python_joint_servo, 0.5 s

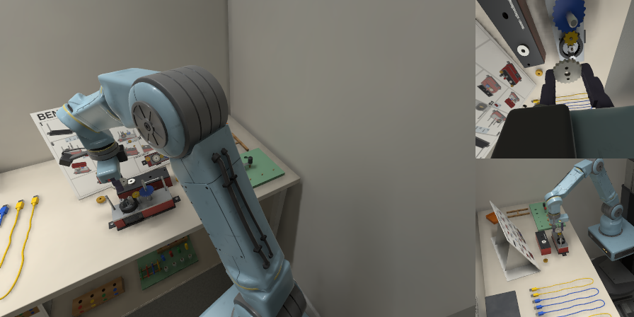R joints -8 21 9 93 -26 78 100, 535 127 143, 1 0 -100, -97 23 -1, 36. Torso joints 352. Base. Camera 4 130 550, 59 -50 -64, -64 -76 0
arm.servo_j([-0.140, 0.362, 0.163, 1.628, -0.447, 1.354, 1.741])
arm.gripper.move(0.036)
torso.move(0.352)
base.move(0.000, 0.000, 0.000)

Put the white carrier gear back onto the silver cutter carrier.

arm.servo_j([-0.154, 0.336, 0.165, 1.656, -0.444, 1.366, 1.759])
arm.gripper.move(0.029)
